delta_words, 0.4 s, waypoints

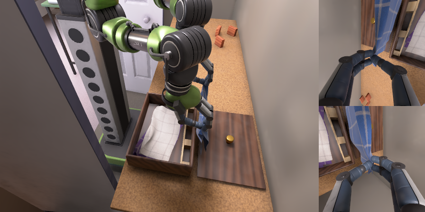R 117 417 310, 56 82 -11, 81 -57 -16, 0, tips 0 -8 143, 12 6 145, -12 5 145. L 153 416 494, 56 82 -10, -81 57 16, 0, tips 0 7 143, 12 -5 145, -12 -5 145. Base. Camera 1451, 0 74 67, 100 0 0

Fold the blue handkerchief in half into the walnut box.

R near 2 tipaway 0 open 1t500508496i500492496m500493497 L right 1 down 1 tipaway 0t500491496i500507497m500509496
